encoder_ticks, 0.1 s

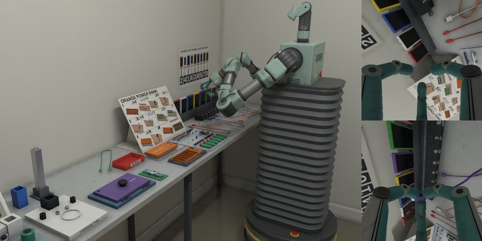R joints 50 23 -42 117 85 -142 -45, 566 -140 213, 57 0 -82, -72 48 -50, 12, tips 0 -13 132, 11 5 131, -15 8 134. L joints 43 24 -40 131 74 -145 107, 537 148 237, 73 0 -68, -68 0 -73, 36, tips 0 26 132, 23 -13 132, -23 -13 132. Torso joints 386. Base. Camera -467 1975 679, 52 -80 -29, -84 -54 0
2617,2309,1570,3376,3013,427,1536,12,0,-13,132,11,5,131,-15,8,134,2538,2320,1590,3540,2886,400,3269,36,0,26,132,23,-13,132,-23,-13,132,386,0,0,2048

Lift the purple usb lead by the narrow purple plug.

2639,2297,1567,3489,2887,416,1550,0,0,-3,125,-2,-1,122,2,-1,121,2539,2307,1583,3541,2893,378,3288,36,0,26,132,22,-13,132,-22,-13,132,387,0,0,2048
